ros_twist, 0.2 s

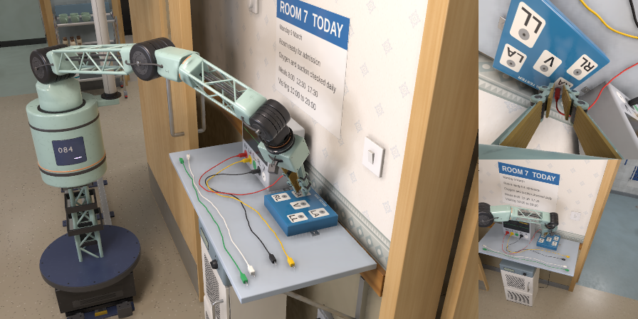R 892 707 72, -26 44 -86, -87 -50 1, 21. Camera 2124 82 883, -84 28 -46, 33 94 -2

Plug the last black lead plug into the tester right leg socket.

twist: {linear: {x: 0.024, y: -0.035, z: 0.040}, angular: {x: 0.00, y: 0.00, z: 0.00}}
gripper: {position: 0.021}
